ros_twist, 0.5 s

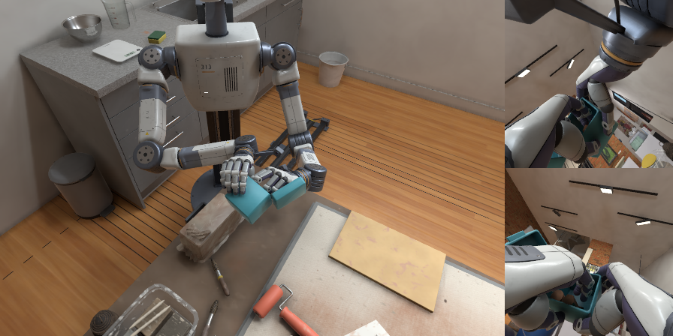R 625 26 249, 94 -16 -30, 28 -17 95, 60, tips 14 7 124, 20 82 125, 4 82 125, -13 81 121, -27 79 109. L 627 55 229, 62 -76 -21, 12 35 -93, 30, tips 15 -25 124, 24 -70 125, 6 -70 125, -10 -40 66, -22 -39 59. Base. Camera 1102 -12 852, -68 9 -73, 13 99 0

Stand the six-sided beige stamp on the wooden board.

right_twist: {linear: {x: 0.000, y: 0.000, z: 0.000}, angular: {x: 0.00, y: 0.00, z: 0.00}}
right_gripper: {position: 0.045}
right_thumb: {thumb_x: 0.000, thumb_y: 0.000, thumb_z: 0.000}
right_index: {index_x: 0.000, index_y: 0.000, index_z: 0.000}
right_middle: {middle_x: 0.000, middle_y: 0.000, middle_z: 0.000}
right_ring: {ring_x: 0.000, ring_y: 0.000, ring_z: 0.000}
right_little: {little_x: 0.000, little_y: 0.000, little_z: 0.000}
left_twist: {linear: {x: 0.002, y: -0.003, z: 0.000}, angular: {x: 0.00, y: 0.00, z: 0.00}}
left_gripper: {position: 0.022}
left_thumb: {thumb_x: 0.000, thumb_y: 0.006, thumb_z: 0.001}
left_index: {index_x: 0.001, index_y: 0.021, index_z: 0.001}
left_middle: {middle_x: -0.001, middle_y: 0.021, middle_z: 0.001}
left_ring: {ring_x: 0.001, ring_y: 0.000, ring_z: 0.000}
left_little: {little_x: 0.000, little_y: 0.000, little_z: 0.001}
cmd_vel: {linear: {x: 0.000, y: 0.000}, angular: {z: 0.000}}
